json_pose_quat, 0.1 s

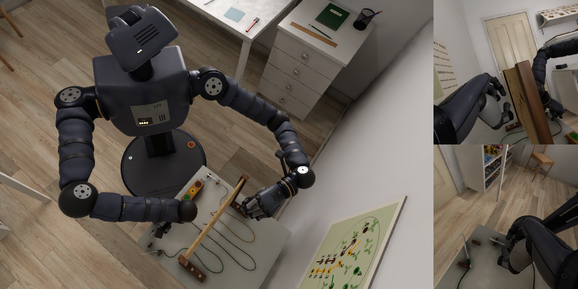R 461 -67 753, 33 -18 -92, -79 -58 -17, 9, tips 18 30 106, 18 64 107, 6 43 74, -10 40 66, -21 39 60. L 511 205 986, -1 -78 -63, -42 58 -70, 7, tips 17 -31 106, 18 -63 108, 6 -43 74, -10 -40 66, -22 -39 60. Base. Camera 645 14 1791, -40 20 -89, 28 96 9
{"right": {"position": [0.461, -0.067, 0.753], "rotation": [0.003, 0.868, -0.457, 0.194], "gripper": 0.009, "thumb": [0.018, 0.030, 0.106], "index": [0.018, 0.064, 0.107], "middle": [0.006, 0.043, 0.074], "ring": [-0.010, 0.040, 0.066], "little": [-0.021, 0.039, 0.060]}, "left": {"position": [0.511, 0.205, 0.986], "rotation": [0.100, 0.193, -0.882, 0.419], "gripper": 0.007, "thumb": [0.017, -0.031, 0.106], "index": [0.018, -0.063, 0.108], "middle": [0.006, -0.043, 0.074], "ring": [-0.010, -0.040, 0.066], "little": [-0.022, -0.039, 0.060]}, "base": [0.000, 0.000, 0.000]}

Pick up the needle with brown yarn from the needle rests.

{"right": {"position": [0.462, -0.067, 0.745], "rotation": [0.002, 0.868, -0.457, 0.194], "index": [0.017, 0.064, 0.107], "ring": [-0.010, 0.041, 0.066]}, "left": {"thumb": [0.018, -0.031, 0.106], "index": [0.017, -0.063, 0.108], "middle": [0.006, -0.044, 0.074], "little": [-0.021, -0.039, 0.059]}}
